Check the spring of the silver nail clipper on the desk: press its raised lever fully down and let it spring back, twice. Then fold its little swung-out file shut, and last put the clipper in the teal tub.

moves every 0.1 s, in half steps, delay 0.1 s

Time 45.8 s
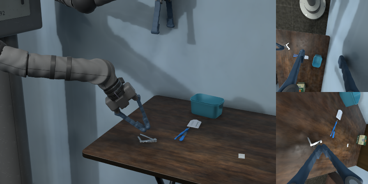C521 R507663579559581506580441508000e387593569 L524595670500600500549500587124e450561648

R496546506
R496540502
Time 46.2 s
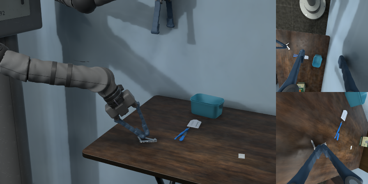C521 R506669580559581506580441509000e387596572 L524595670500600500549500587124e450561648

hold
R496524500
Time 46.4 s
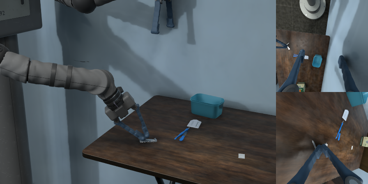C521 R506670580559580506580440509000e387596572 L524595670500600500549500587124e450561648

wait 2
R498512500
R500500500
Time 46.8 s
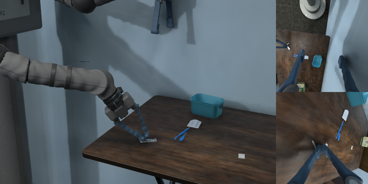C521 R506670580559580506580440509000e387596572 L524595670500600500549500587124e450561648

R500484500e500496496
R502468500e499490492
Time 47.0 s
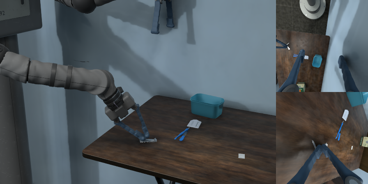C521 R506670580559581506580441509000e387596572 L524595670500600500549500587124e450561648

R502462498
R502464498
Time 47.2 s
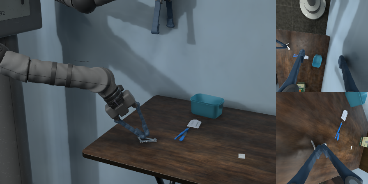C521 R506667581559581506580441509000e387595571 L524595670500600500549500587124e450561648

R502474498
R500486500
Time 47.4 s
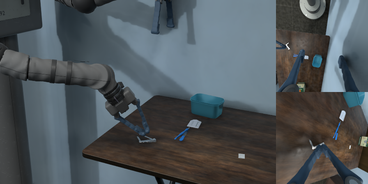C521 R506664580559581506580441508000e387594570 L524595670500600500549500587124e450561648

R500506500
R498522500
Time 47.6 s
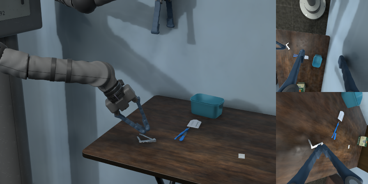C521 R506663580559581506580441508000e387594570 L524595670500600500549500587124e450561648

R498534500
R496542500
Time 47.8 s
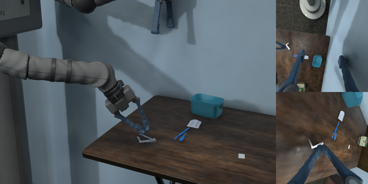C521 R506665580558581506580441508000e387595570 L524595670500600500549500587124e450561648

R496540500
R496536500
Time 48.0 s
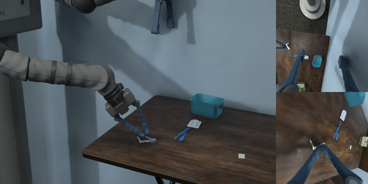C521 R506668580559581507580441508000e387596572 L524595670500600500549500587124e450561648

R496528498
hold
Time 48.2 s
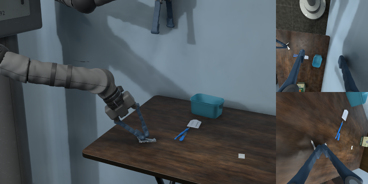C521 R506670580559581507580441508000e387597572 L524595670500600500549500587124e450561648

hold
hold
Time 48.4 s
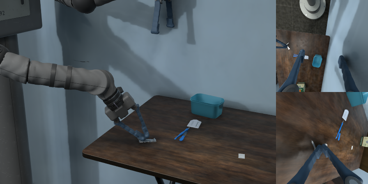C521 R506670580559580507580441509000e387597572 L524595670500600500549500587124e450561648

R498508500
R500498500
R500484500
R502470500
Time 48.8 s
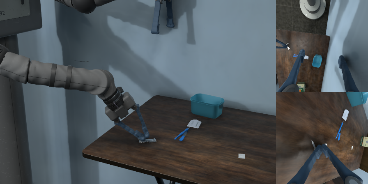C521 R506669580559581506580441508000e387596572 L524595670500600500549500587124e450561648

R502464500502504500500
R502462498508512501500
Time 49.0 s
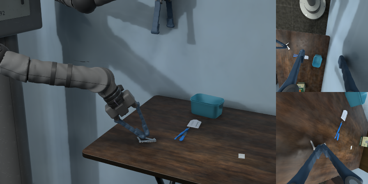C521 R506667581559581506580441508000e387595571 L524595670500600500549500587124e450561648

R508464501526538504500
R516470501544564505528
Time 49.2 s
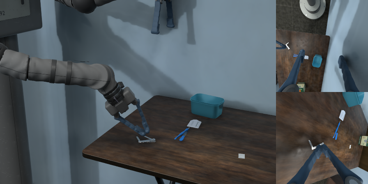C521 R506664580559581506581441504000e387594570 L524595670500600500549500587124e450561648

R524480504560588506500
R528492504568600505500
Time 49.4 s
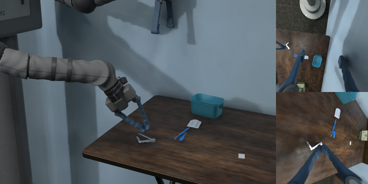C521 R508661581558581506580443481000e388594571 L524595670500600500549500587124e450561648

R530502502572606505500e523526550
R530510504574608503500
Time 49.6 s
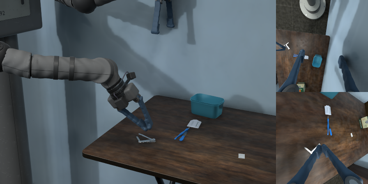C521 R510661581559581505571452449000e390596575 L524595670500600500549500587124e450561648

R526518502574608503500e523516548
R520524501570602503500e521510540
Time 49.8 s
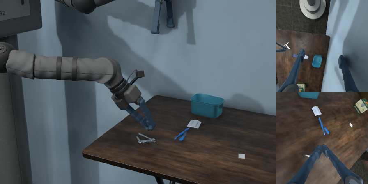C521 R512662581559581504552466421001e392598579 L524595670500600500549500587124e450561648

R514524501552580502500
R508522503534552500500
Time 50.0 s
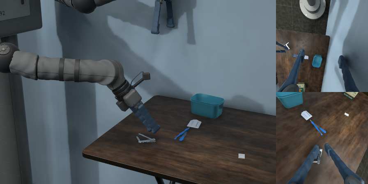C521 R514663581559581503528484405028e393598582 L524595670500600500549500587124e450561648

R504516500518528501500
hold
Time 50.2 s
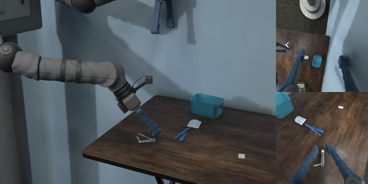C521 R515665581559581502514493401028e394599584 L524595670500600500549500587124e450561648

hold
hold
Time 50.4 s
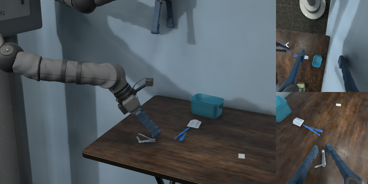C521 R515666581559581502511495401028e394599584 L524595670500600500549500587124e450561648

hold
R502506500
R502512500500502500500
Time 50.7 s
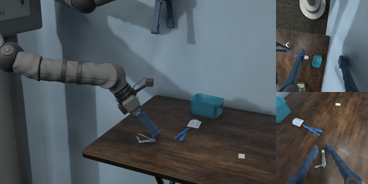C521 R515666581559581502511495401028e394598584 L524595670500600500549500587124e450561648

R502522500
R500528500
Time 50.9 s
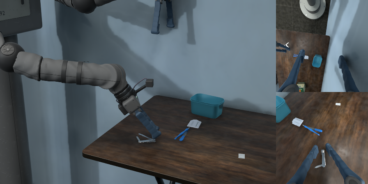C521 R515667581559581502510495401028e395599585 L524595670500600500549500587124e450561648

R500528500500502500500
R500524498
